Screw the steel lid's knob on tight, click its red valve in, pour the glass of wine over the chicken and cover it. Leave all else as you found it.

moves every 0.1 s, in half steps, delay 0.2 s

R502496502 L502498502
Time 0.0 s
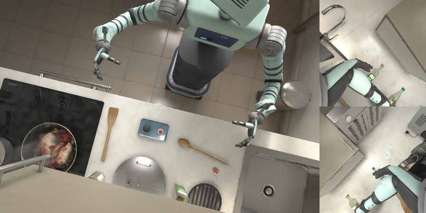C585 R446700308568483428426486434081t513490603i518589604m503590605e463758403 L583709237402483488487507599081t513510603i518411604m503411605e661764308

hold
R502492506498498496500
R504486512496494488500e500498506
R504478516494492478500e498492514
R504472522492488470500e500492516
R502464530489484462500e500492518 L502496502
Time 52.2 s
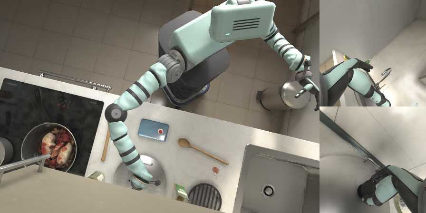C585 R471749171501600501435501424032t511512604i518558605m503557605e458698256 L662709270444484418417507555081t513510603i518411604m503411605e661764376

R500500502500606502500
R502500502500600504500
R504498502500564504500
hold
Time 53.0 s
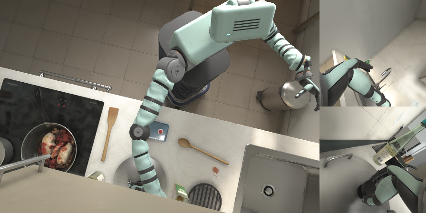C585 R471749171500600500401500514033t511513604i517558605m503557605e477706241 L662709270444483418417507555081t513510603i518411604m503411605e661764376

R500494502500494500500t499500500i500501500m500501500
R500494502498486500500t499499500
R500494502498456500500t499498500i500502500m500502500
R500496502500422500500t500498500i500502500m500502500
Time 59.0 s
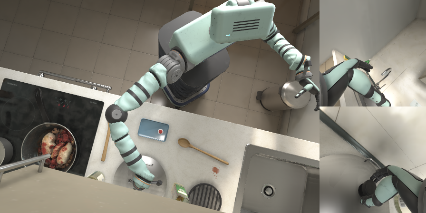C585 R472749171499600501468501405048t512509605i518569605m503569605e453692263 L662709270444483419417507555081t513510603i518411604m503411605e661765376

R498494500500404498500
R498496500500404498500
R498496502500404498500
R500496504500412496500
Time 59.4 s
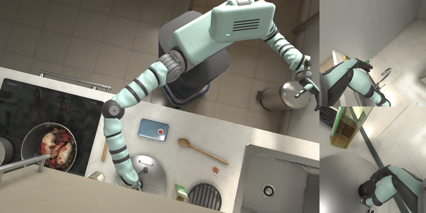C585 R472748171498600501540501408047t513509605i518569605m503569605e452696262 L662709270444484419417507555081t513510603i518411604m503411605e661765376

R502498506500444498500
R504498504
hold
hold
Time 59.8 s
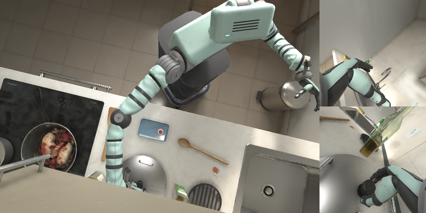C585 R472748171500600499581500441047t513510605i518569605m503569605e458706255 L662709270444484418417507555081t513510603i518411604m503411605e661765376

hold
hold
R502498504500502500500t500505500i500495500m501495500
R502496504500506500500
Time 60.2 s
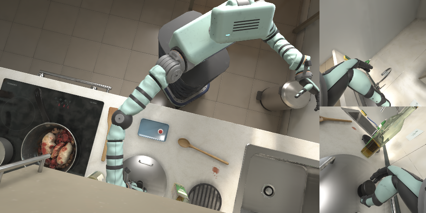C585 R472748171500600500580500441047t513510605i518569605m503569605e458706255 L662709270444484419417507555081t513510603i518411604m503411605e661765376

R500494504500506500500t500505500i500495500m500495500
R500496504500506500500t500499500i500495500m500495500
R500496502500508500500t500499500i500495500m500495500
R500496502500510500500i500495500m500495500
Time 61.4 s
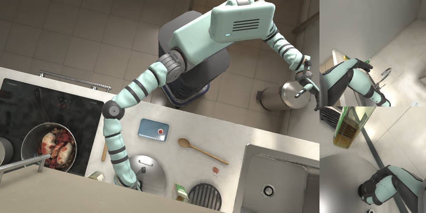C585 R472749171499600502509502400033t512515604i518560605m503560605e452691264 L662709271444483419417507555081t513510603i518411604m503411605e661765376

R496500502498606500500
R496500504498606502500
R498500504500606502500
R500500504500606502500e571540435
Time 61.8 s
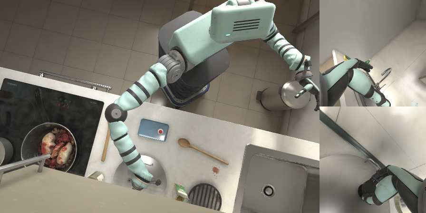C585 R471749171501600501435501424032t513514604i517559605m503559605e457699256 L663709270444484418417507555081t513510603i518411604m503411605e661765376

R500500504500606502500
R502500506500600502500
R502500506500564504500
hold
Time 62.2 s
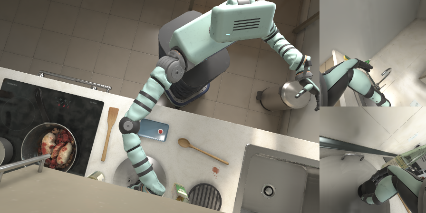C585 R471749172502600500400502495032t513514604i517559605m503559605e474705244 L662709270444484418417507555081t513510603i518411604m503411605e661764376

R502500504502504502500
hold
Rt500521495
Rt500517497i500489498m501495499
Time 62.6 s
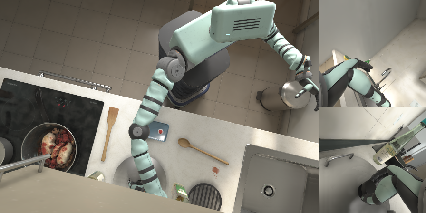C585 R471749172500600500401500514032t513514604i517559605m503559605e477705242 L662709270444484419417507555081t513510603i518411604m503411605e661764376

R502496502500496500500t500506499i500496499m500498499
R502494502500494500500t500499500i499500500m500500499
R502494502500494500500t500498500i500501500m500501500
R502494502500490500500t500498500i500501500m500501500
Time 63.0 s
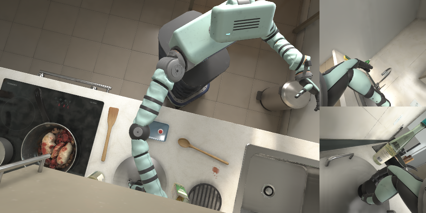C585 R471749172500600501401500512034t513514604i518560605m503560605e477705242 L662709270444484419417507555081t513510603i518411604m503411605e661764376

R502494502500456500500t500498500i500502500m500502500
R500496502500420500500t500495500i500506500m500506500
R500496504500404500500t500496500i500507500m500509500
R500494502500400498500t500498500m500506500
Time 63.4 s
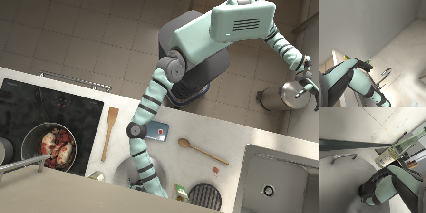C585 R471749171500600501401500487039t513511604i517563606m503562605e468704247 L663709270444484419417507555081t513510603i518411604m503411605e661764376

R502494502500398498500
R504496502500398498500t500501500
R504496502500398498500
R502494502500400498500m501500500
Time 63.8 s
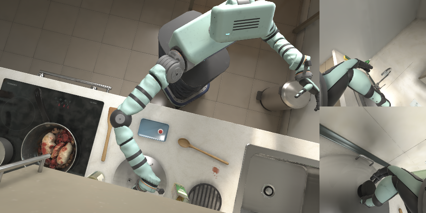C585 R472749171499600501438500421048t513508604i517569606m503569605e455695260 L662708270444484419417507555081t513510603i518411604m503411605e661764376

R502494502500400498500
R500494502500400498500
R498494500500400498500
R498494500500400496500
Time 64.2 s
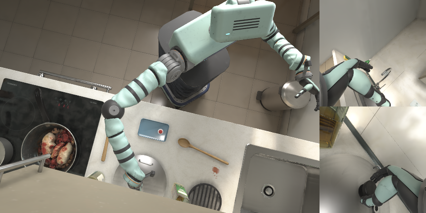C585 R472749172498600501511501401047t512509604i517569606m504569605e452691264 L662709270444483419417507555081t513510603i518411604m503411605e661764376

R498496502500400496500
R500498504500404498500
R504500506500438498500
R506498506502478500500
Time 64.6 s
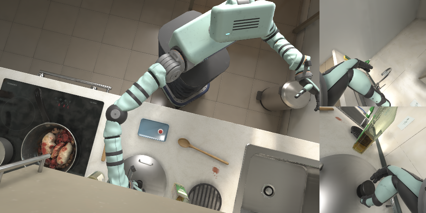C585 R472748171499600500577500436047t513509604i517569606m504569605e459707255 L662709270444484418417507555081t513510603i518411604m503411605e661764376

hold
R500494506500500500500
hold
Rt500502500i500498500m500498500
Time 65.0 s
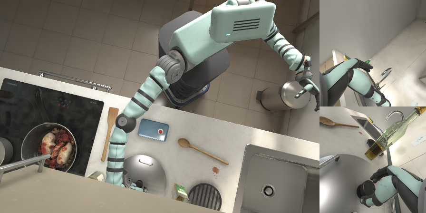C585 R472748171500600500588500452047t513509604i517569606m504569605e462708252 L662709270444484419417507555081t513510603i518411604m503411605e661764376

R502498502500502500500t500505500i500495500m500495500
R502496504500506500500t500505500
R502496504500508500500t500501500i500495500m500495500
R502496504500506500500t500499500i500494500m500495500
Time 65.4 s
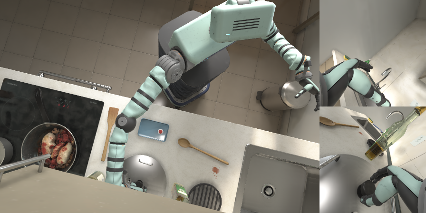C585 R472749171500600500587500451042t512511604i517566606m504566605e461708253 L662709270444484419417507555081t513510603i518411604m503411605e661764376

R502496504500506500500i500494500m500495500
R502496502500508500500i500494500m500495500
R500496502500518500500m500495500e484486516
R498496502498532502500i500499500m500495500
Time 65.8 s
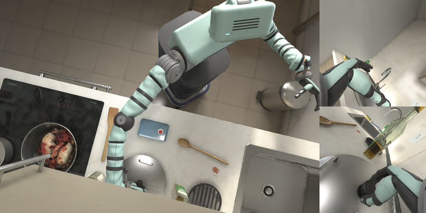C585 R472748171500600500584500446037t512511605i517560606m504560605e460707254 L662709270444484419417507555081t513510603i518411604m503411605e661764376

R498496502498558500500t501504500i500496499m500499500
R498496502500582500500t501512499i500491498m500497499
R498498504500592500500t502520497i500487496m500495498
R498500504498594500500t502522496i499485495m500493497
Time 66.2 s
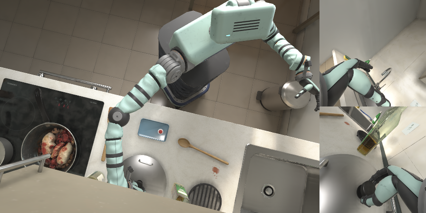C585 R472749171499600501560501420035t512510605i518558606m504558606e453698262 L662709270444484419417507555081t513510603i518411604m503411605e661765376

R500500504498594500500
R500500504498596500500t504520496
R498500502498596500500
R498500502498596500500
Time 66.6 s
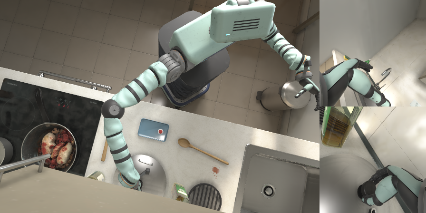C585 R472749171500600502493502400032t510513604i518557605m504557605e453690263 L663709270444483419417507555081t513510603i518411604m503411605e661765376

R498500502498596502500
R498498502498596502500
R500500504498596502500
R500500504500596502500
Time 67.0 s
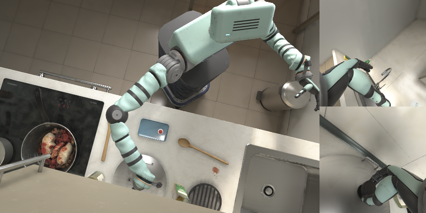C585 R471749172501600501428501431032t511512604i517557605m504557605e458699255 L662709270444484418417507555081t513510603i518411604m503411605e661765376

R502500504500594502500
R502498504500590502500
R504498502500558502500
R504498502500522504500
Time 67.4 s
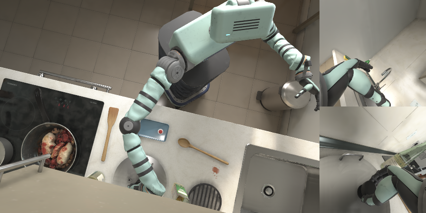C585 R471749172501600500400501496032t511512604i517557605m504557605e473706244 L662709270444484418417507555081t513510603i518411604m503411605e661765376

hold
hold
R502496502500496500500t503517497i500488497m500495498
R502494502500494500500t501506499i500496499m500498499
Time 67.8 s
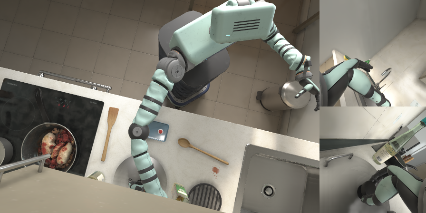C585 R471749172500600500401500514032t512512604i517557605m504557605e476706242 L662709270444483418417507555081t513510603i518411604m503411605e661765376

R500494502500494500500t500499500i500501500m500501500
R500494502500486500500t499499500m500501500
R500494502500452500500t499498500i500501500m500502500
R500496500500418500500t499498500i500502500m500502500
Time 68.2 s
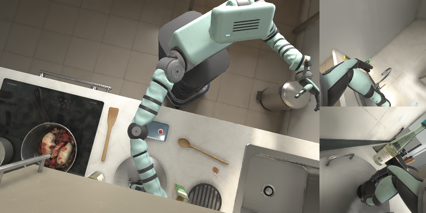C585 R471749172500600500400500509035t512511604i518559605m503558605e474706243 L662709270444484419417507555081t513510603i518411604m503411605e661765376

R500496500500404500500t500495500i500506500m500506500
R500494502500400500500i500509500m500509500e437464555
R502494500500398500500t501498500m500508500
R504494500500398498500t501502500
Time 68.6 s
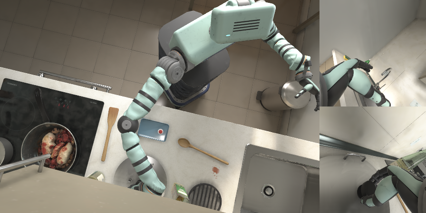C585 R471749171500600501413500450043t512507604i518563606m503563605e460701254 L662709270444483419417507555081t513510603i518411604m503411605e661764376

R504496502500398498500t501503500
R504496502500398498500
R504494502500398498500
R500494500500400498500t500501500
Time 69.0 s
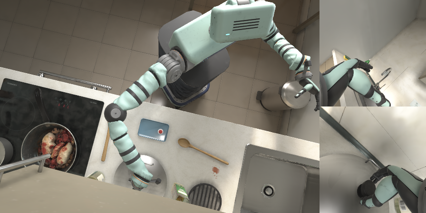C585 R472749171499600501474501403048t513508604i518569605m503569605e452691263 L662709270444483419417507555081t513510603i518411604m503411605e661764376

R500494500500402498500
R500496502500400496500
R500496504500400496500
R502498504500406498500
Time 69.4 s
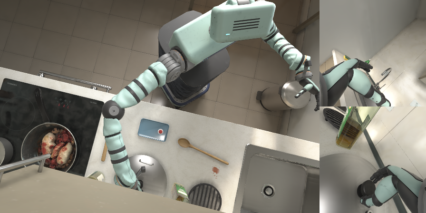C585 R472749171498600501549501413048t513509604i518569605m503569605e453699261 L662709270444484419417507555081t513510603i518411604m503411605e661764376

R504498506500442500500
R506498506502480500500
hold
hold
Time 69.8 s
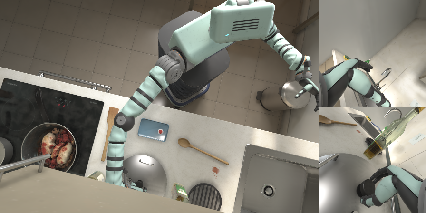C585 R472749171500600499587500451047t513509604i518569605m503569605e462708252 L662709270444484418417507555081t513510603i518411604m503411605e661764376

R500496504500500500500
hold
R502496502500502500500t500505500i500495500m500495500
R502496504500504500500
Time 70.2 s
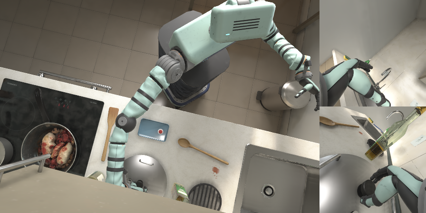C585 R472749171500600500588500452047t513509604i518569605m503569605e462708252 L662709270444484419417507555081t513510603i518411604m503411605e661764376

R500496504500506500500t500505500i500495500m500495500
R500494504500508500500t500499500i500495500m500495500
R502496504500506500500t500499500i500495500m500495500
R502496502500506500500i500494500m500495500
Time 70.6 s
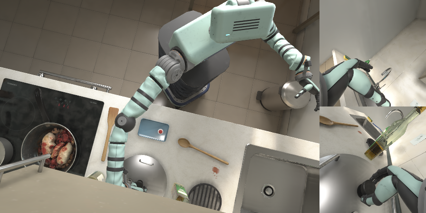C585 R472749171500600500586500449039t513512604i518564605m503564605e461708253 L662709270444484419417507555081t513510603i518411604m503411605e661764376

R500496502500514500500i500494500m500495500
R500496504498526500500i500500499m500495500e474480520
R500496504498548500500m500495500
R498498504500574500500t501507500i500495499m500499500
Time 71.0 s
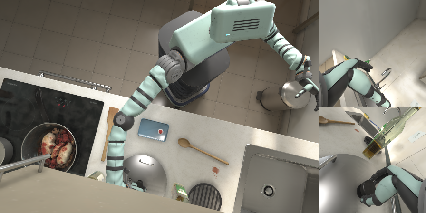C585 R473749171500600500581500441036t512510604i518559606m503558605e457706256 L663709270444484419417507555081t513510603i518411604m503411605e661764376

R498498504500588500500t501517498i500488498m500496498
R500500502498592500500t502525495i499483496m500493497
R500502504498594500500t503525494i499482495m500491496
R500502504498594500500t504526494i499482495m501490497
